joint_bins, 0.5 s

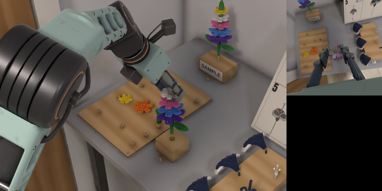R joints 57 26 65 110 124 -40 56, 591 -75 208, 48 -16 -86, -30 -95 1, 42. Torso joints 307. Base. Camera -152 -437 919, 65 38 -66, 46 -89 -6

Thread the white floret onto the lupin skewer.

128 128 128 128 128 128 128 113 128 128 128 128
